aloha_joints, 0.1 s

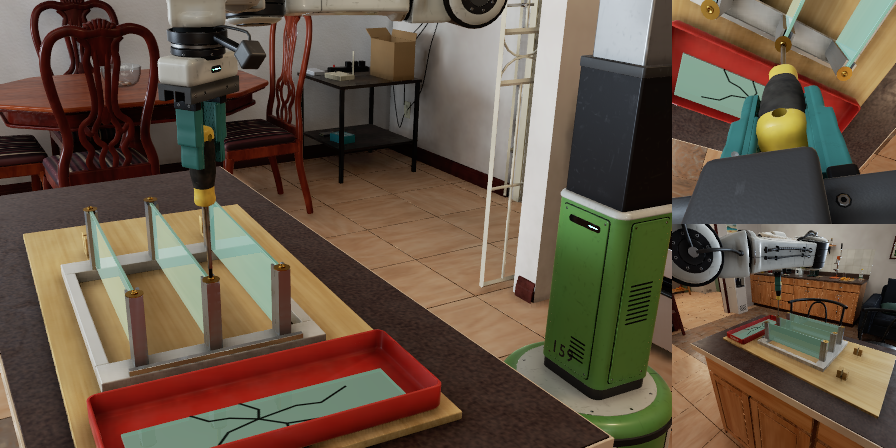R joints 14 89 -81 92 89 -100 131, 870 236 303, 0 -1 -100, -80 -60 1, 31. Torso joints 564. Base. Camera 1111 1123 551, -40 -85 -35, -90 43 1
[0.249, 1.555, -1.409, 1.600, 1.557, -1.743, 2.281, 0.33, 0.564, 0.000, 0.000, 0.000]

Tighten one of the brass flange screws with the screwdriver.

[0.248, 1.560, -1.399, 1.599, 1.561, -1.753, 2.133, 0.23, 0.563, 0.000, 0.000, 0.000]
